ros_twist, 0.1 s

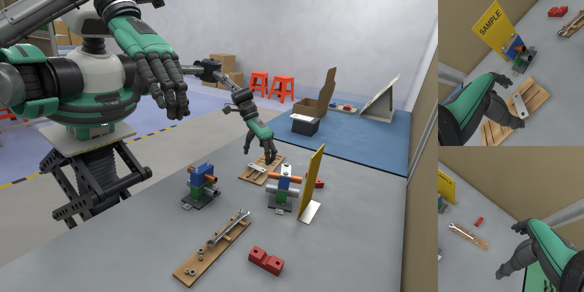R 556 -174 360, 0 0 -100, 100 0 0, 96, tips 15 -12 123, 21 106 124, 4 106 125, -13 107 122, -28 104 102. L 542 298 71, 0 1 -100, -99 14 0, 86, tips 15 4 124, 24 -97 126, 7 -97 126, -10 -40 66, -22 -39 60. Base. Camera 889 -473 483, -51 76 -42, 81 58 6

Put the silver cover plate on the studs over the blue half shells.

right_twist: {linear: {x: 0.000, y: 0.000, z: 0.000}, angular: {x: 0.00, y: 0.00, z: 0.00}}
right_gripper: {position: 0.096}
right_thumb: {thumb_x: 0.000, thumb_y: 0.000, thumb_z: 0.000}
right_index: {index_x: 0.000, index_y: 0.000, index_z: 0.000}
right_middle: {middle_x: 0.000, middle_y: 0.000, middle_z: 0.000}
right_ring: {ring_x: 0.000, ring_y: 0.000, ring_z: 0.000}
right_little: {little_x: 0.000, little_y: 0.000, little_z: 0.000}
left_twist: {linear: {x: 0.004, y: 0.010, z: -0.001}, angular: {x: 0.00, y: 0.00, z: 0.00}}
left_gripper: {position: 0.086}
left_thumb: {thumb_x: 0.000, thumb_y: 0.000, thumb_z: 0.000}
left_index: {index_x: 0.000, index_y: 0.000, index_z: 0.000}
left_middle: {middle_x: 0.000, middle_y: 0.000, middle_z: 0.000}
left_ring: {ring_x: 0.000, ring_y: 0.000, ring_z: 0.000}
left_little: {little_x: 0.000, little_y: 0.000, little_z: 0.000}
cmd_vel: {linear: {x: 0.000, y: 0.000}, angular: {z: 0.00}}
